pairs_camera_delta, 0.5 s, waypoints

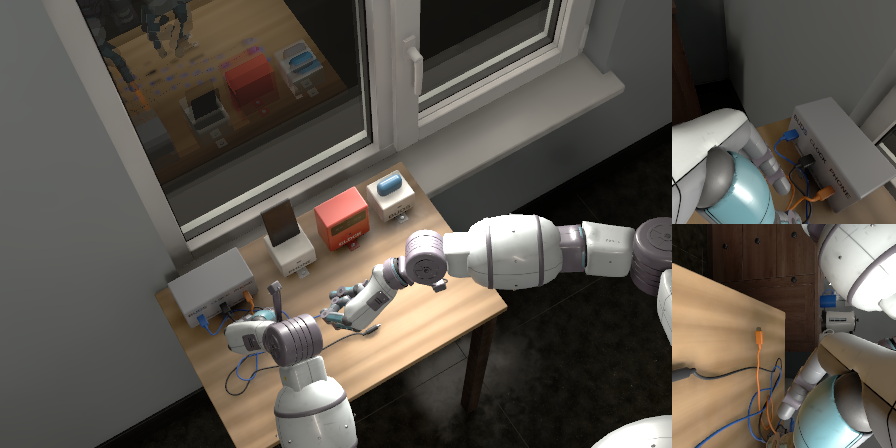R -9 168 2006, -64 0 77, -47 79 -39, 8, tips 22 38 153, 24 78 155, 9 54 93. L -163 195 2002, 12 -20 97, 90 -39 -19, 9, tips 22 -37 153, 24 -79 155, 9 -54 93. Base. Camera 1946, -7 -46 -88

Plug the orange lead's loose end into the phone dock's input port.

R: position x=-12 y=+116 z=-25 rotation rx=-8.2 ry=+17.9 rz=+8.4 grip=-1 thumb thumb_x=+0 thumb_y=+0 thumb_z=+0 middle middle_x=-1 middle_y=+0 middle_z=+0 | L: position x=+7 y=+29 z=-29 rotation rx=+4.4 ry=+24.7 rz=+23.7 thumb thumb_x=-1 thumb_y=+1 thumb_z=+0 index index_x=+0 index_y=-1 index_z=+0 middle middle_x=+0 middle_y=+0 middle_z=+0 | base forward=+0 left=+0 turn_left=+0.0
